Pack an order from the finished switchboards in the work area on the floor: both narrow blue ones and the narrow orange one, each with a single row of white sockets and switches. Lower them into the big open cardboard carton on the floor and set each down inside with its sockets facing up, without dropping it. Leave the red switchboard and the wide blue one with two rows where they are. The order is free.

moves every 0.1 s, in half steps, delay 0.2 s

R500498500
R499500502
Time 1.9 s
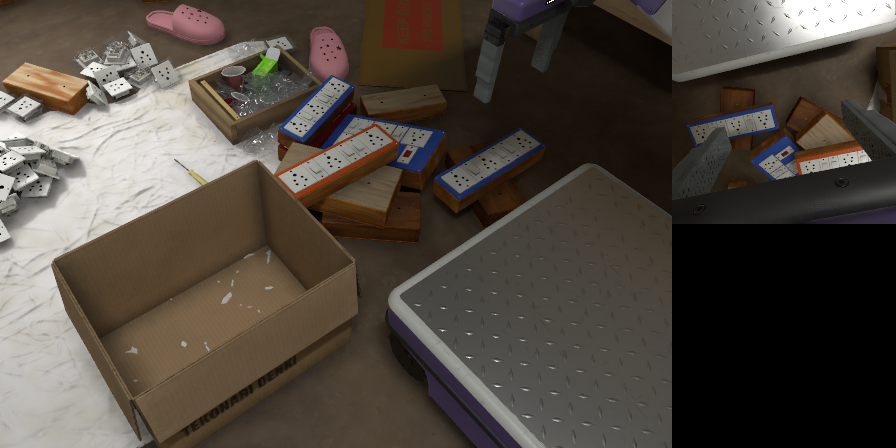C551 R563641433500600500421500439110e614587367

R499506506500506500500
R499516513498514499500
R495526522496520500500
R494536532494528499500e454524514
R496544542494536499500e441528519
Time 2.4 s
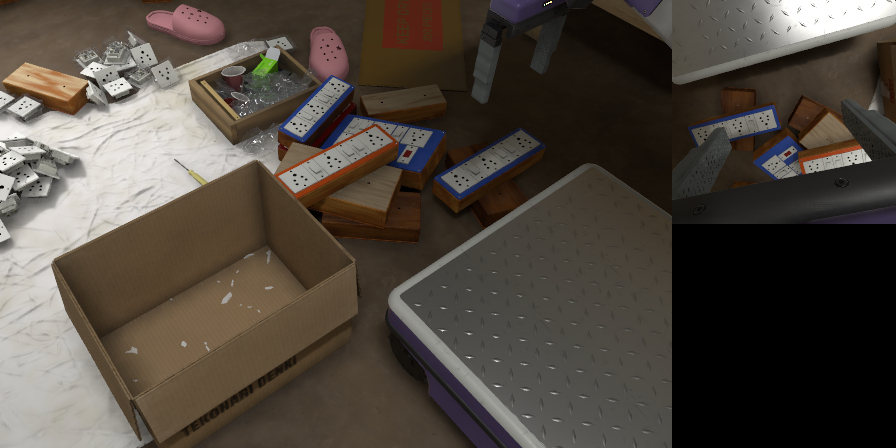C551 R563643435500600499417499445110e611589368

R497550551493544501500e437530528
R501554560493548501500e435532541
R508556569491552500500e435532552
R515554575489558500500e436530563
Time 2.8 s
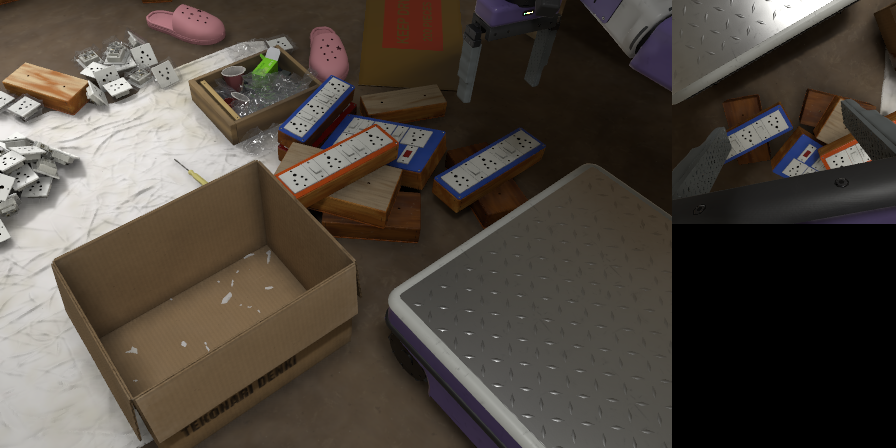C551 R562654446499600493404497472110e597596375

R523552581489560500500e444526571
R533548583491560500500e455522576
R541542580490558502500e464518580
R549534577490556502500e475514581
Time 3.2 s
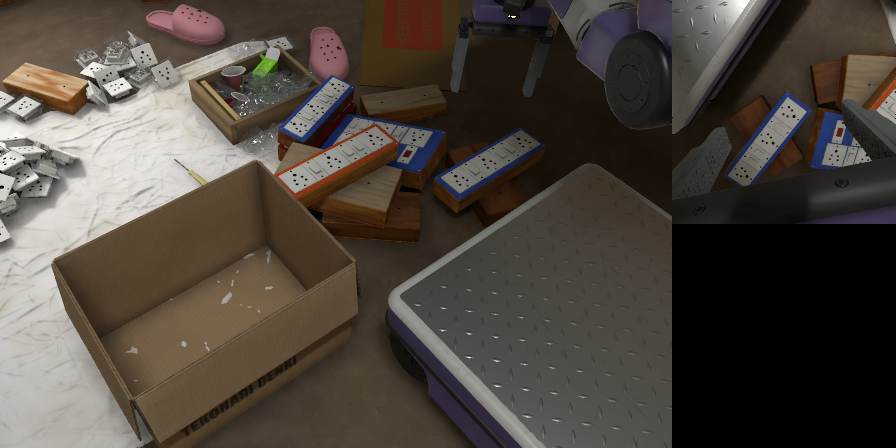C551 R566667463494599486401496516110e584602390

R553528572490554502500e486508579
R554522564490550502500e495504574
R554516555493544501500
R550512545493538501500
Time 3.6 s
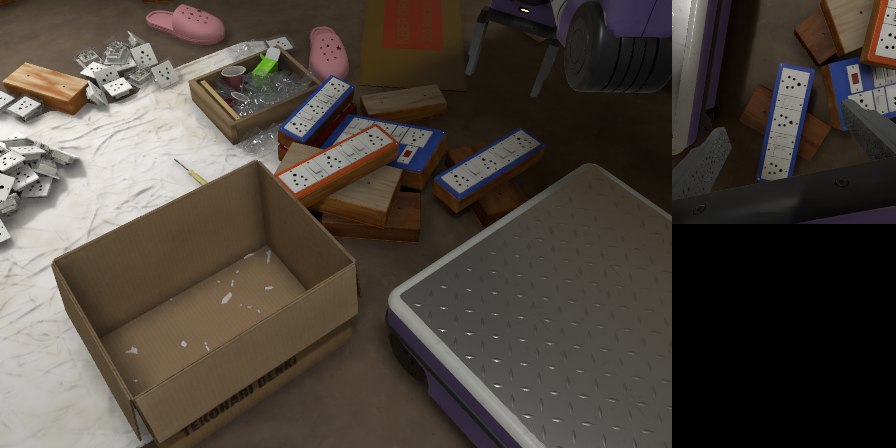C551 R577674479485597482417498556110e581604409

R543508535495532502500
R535504525497524501500
R522500514498514499500
R510500507498506499500
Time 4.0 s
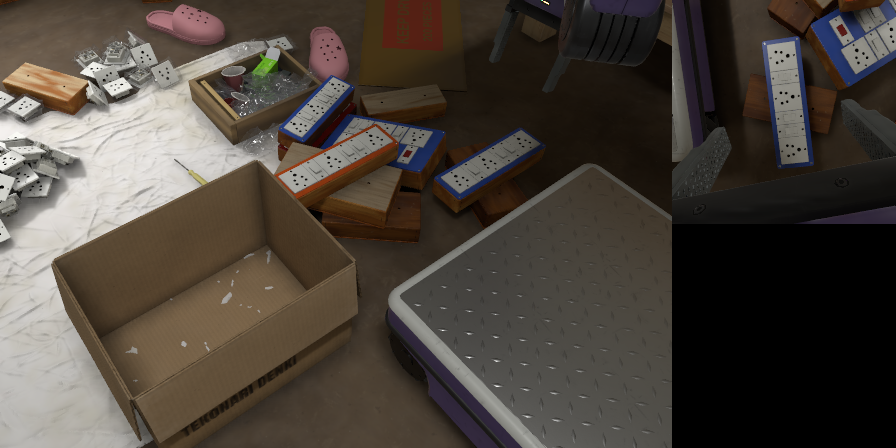C551 R587677488479596482435500576110e583604419

hold
hold
hold
hold
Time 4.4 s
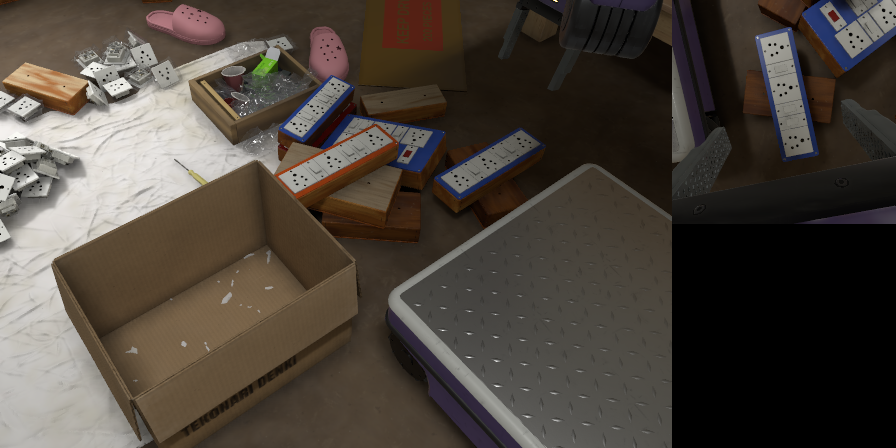C551 R589678490478596482439501579110e583603420

hold
R500496500
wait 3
R500500500
R500510500e499512497
R500524500e499526497
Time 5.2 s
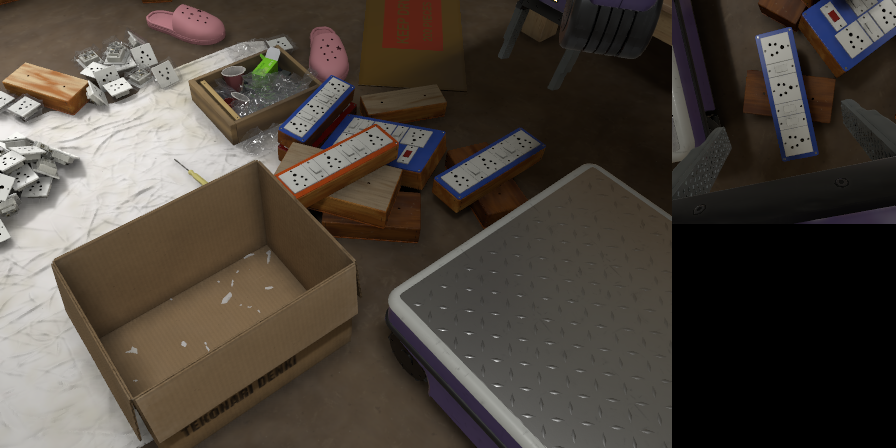C551 R589677490478596482439501579110e583603420

R499536497e501538498
R501544498e501542498
R500550500e500542500
R500544500e500540500
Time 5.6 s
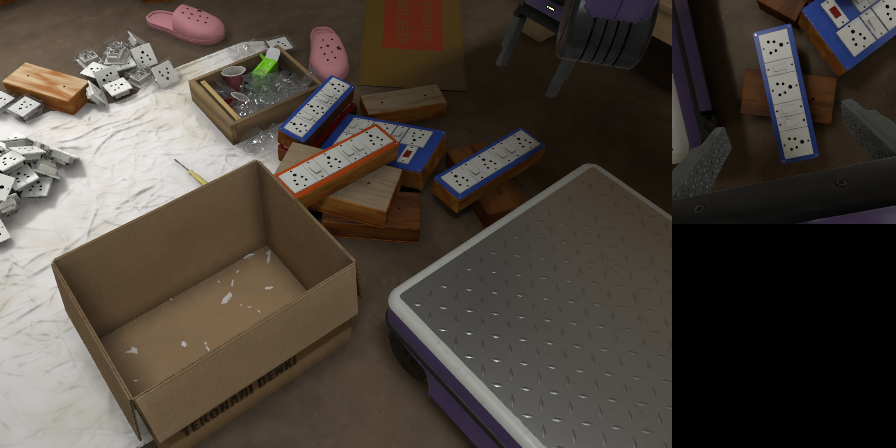C551 R589684490478596482439501579110e583611420

R500538500e501540498
R502538501e501540498
R500538500e498540499
R500534500e498540499
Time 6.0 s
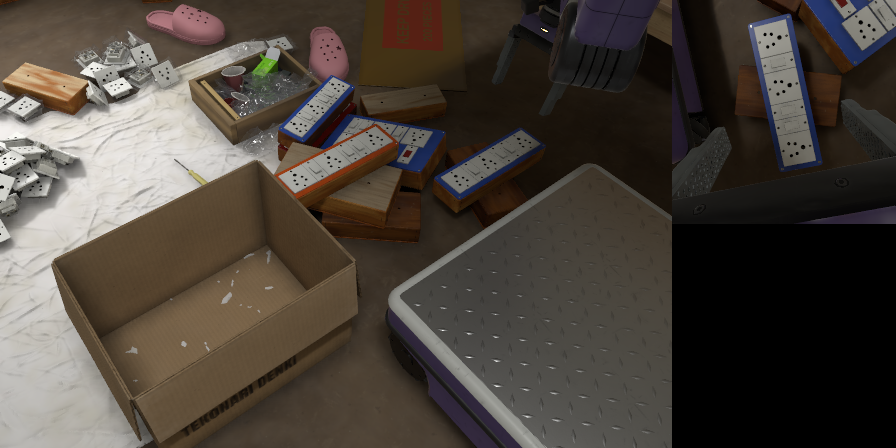C551 R589694490478596482439501579110e583620420

R500538500e501540498
R500538500e501540498
R500536500e501540498
R500536500e498540499
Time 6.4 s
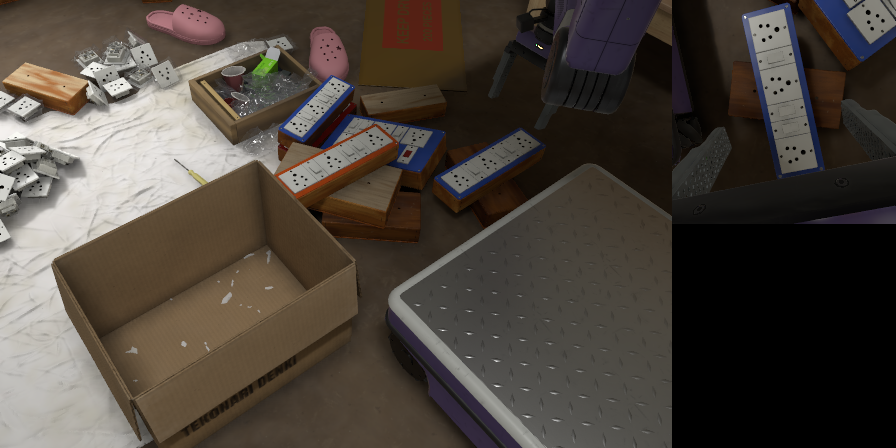C551 R589703490478596482439501579110e583629420

R500538500e498540499
R498534499e499540497
R502522501e499538497
R500508500
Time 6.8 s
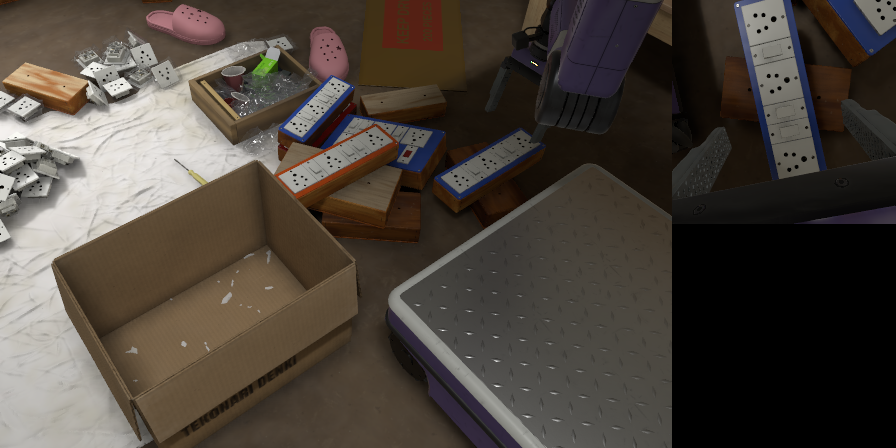C551 R589712490478596482439501579110e583637420

hold
hold
hold
hold
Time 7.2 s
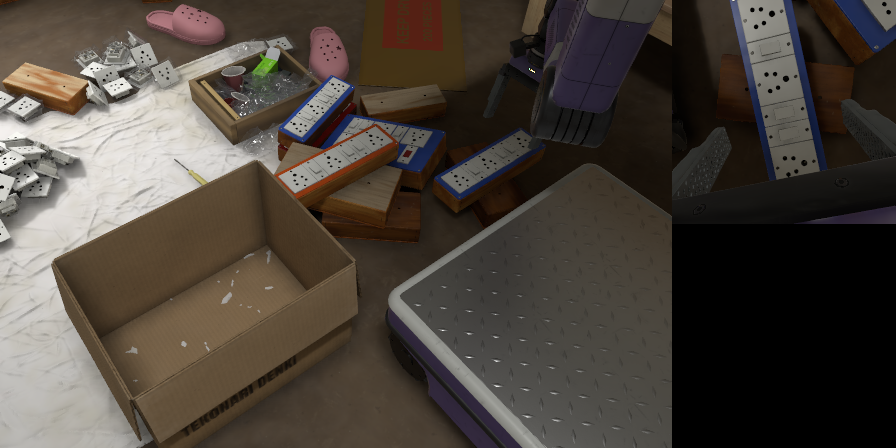C551 R589714490478596482439501579110e583640420

R493520492502500501490
R484542486504500500500
R478556481504500500500
R478560481504502500500
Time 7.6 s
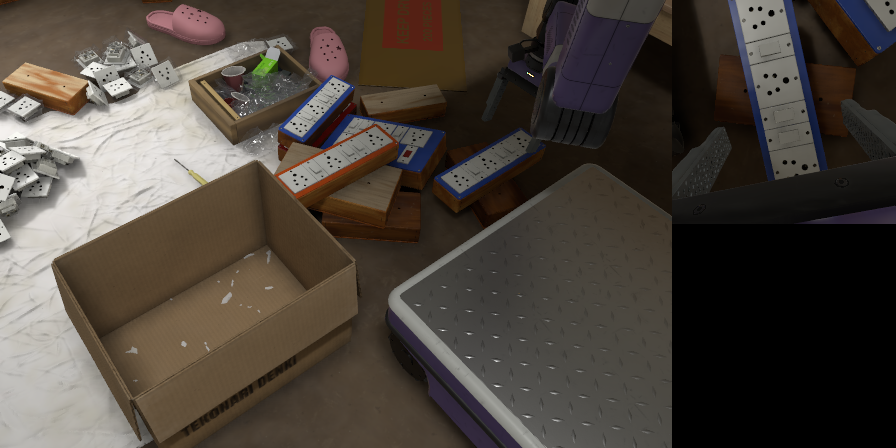C551 R587719488478596483439500579104e582640418

R481556483504502502500
R486550487502500501500
R490542493
R491534496
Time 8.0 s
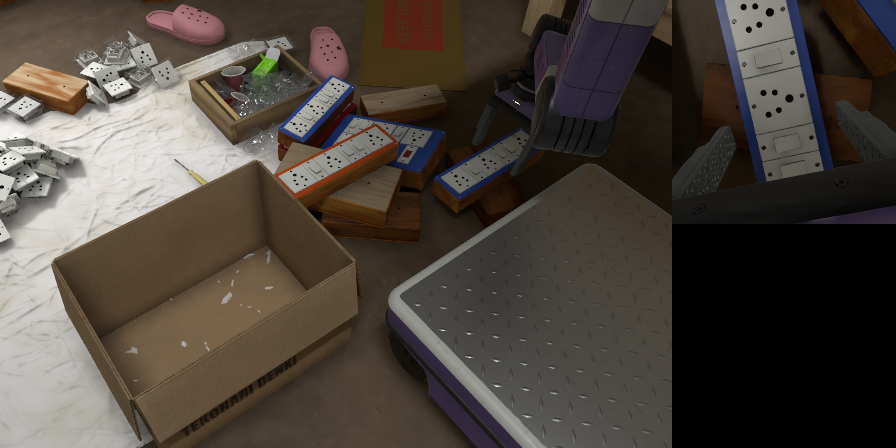C551 R583731485477596485439498579100e582640415

R495518496
R499504497
R500498500
hold
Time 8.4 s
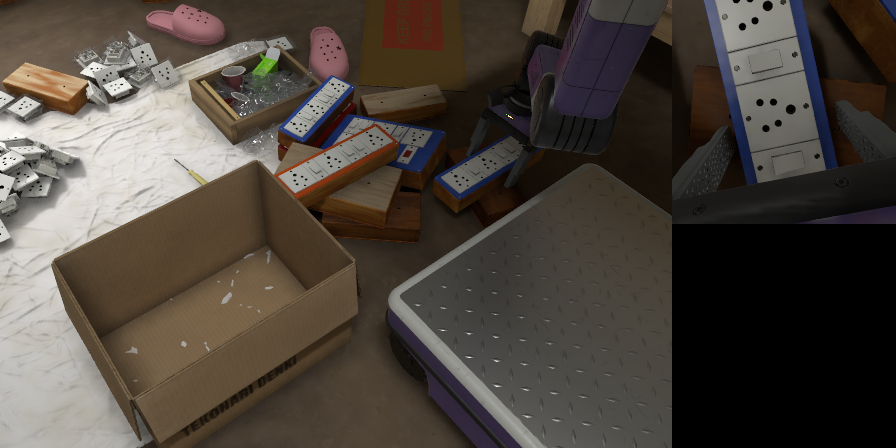C551 R582736484478596485439498579100e582640416

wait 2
R500498500500500500460
R500498500500500500460
R500498500500500500460
R500498500500500500460
R500498500500500500490
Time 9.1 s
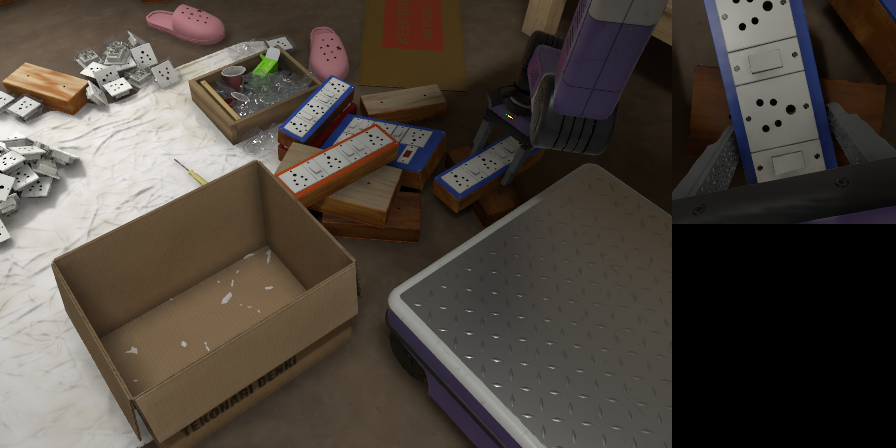C551 R582736484478596485439498579076e582640416

R500498500500500500490
R500484500500500500490
R500456500
R495424498
R489400495
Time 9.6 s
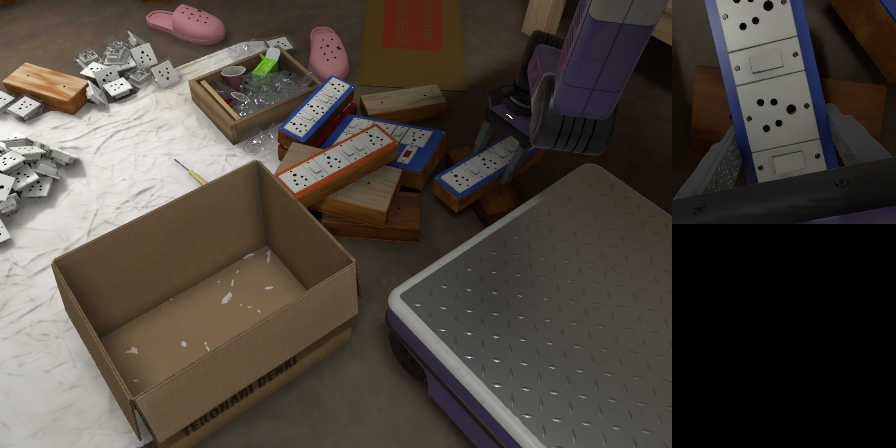C551 R582734484478596485439498579076e582641414

R477392487
R463396479501500503500
R454402470e486500463
R447406467
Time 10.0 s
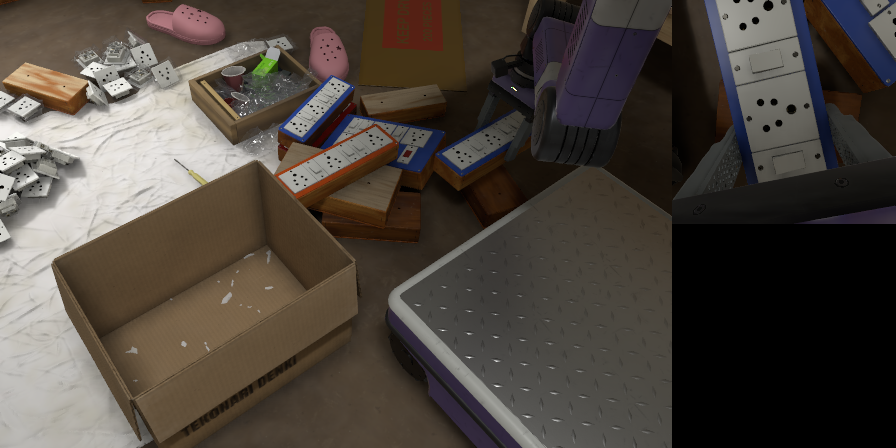C551 R578713482478596486439498579076e581641406

R439414466499500502500
R429424459501498503500
R422436454
R415448451
